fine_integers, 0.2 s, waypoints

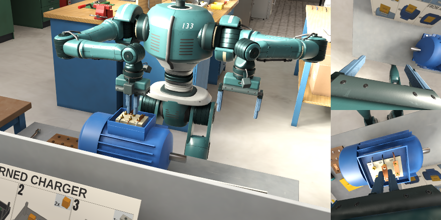R 406 -45 267, 0 0 -100, 0 100 0, 13. L 378 316 325, 0 -1 -100, 0 -100 1, 110. Base. Camera 1507 409 850, -86 -26 -44, -31 95 5
40642,-4451,26721,-8,-31413,70,1319,37803,31594,32473,31328,-2,-10,11000,0,0,0

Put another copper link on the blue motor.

40774,-4501,26221,79,-31451,12,992,37850,31568,32479,31413,9,37,11000,48,-1,-1
